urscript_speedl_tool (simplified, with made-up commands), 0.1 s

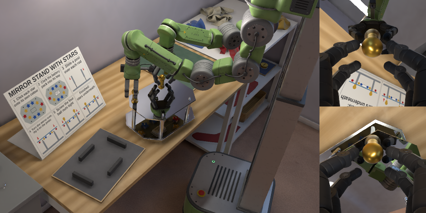R 100 1024 1433, 0 100 0, 96 0 29, 38, tips 19 -27 146, 18 27 146, -18 27 146, -18 -26 147. L -40 1023 1327, 0 100 0, 3 0 -100, 38, tips 19 27 147, 18 -27 147, -18 -27 147, -18 27 147. Base. Camera 1172, 5 64 77, 100 -8 0

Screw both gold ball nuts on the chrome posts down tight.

right: speedl(in_tool([0.003, 0.038, -0.001, -0.04, -0.01, -2.07]), a=5)
right: rq_move(178)
right: set_thumb([0.000, 0.000, 0.000])
right: set_index([0.000, 0.000, 0.000])
right: set_middle([0.000, 0.000, 0.000])
right: set_ring([0.000, 0.000, 0.000])
left: speedl(in_tool([0.003, 0.035, 0.001, -0.01, -0.04, -1.90]), a=5)
left: rq_move(178)
left: set_thumb([0.000, 0.000, 0.000])
left: set_index([0.000, 0.000, 0.000])
left: set_middle([0.000, 0.000, 0.000])
left: set_ring([0.000, 0.000, 0.000])
set_base([0.000, 0.000, 0.00])
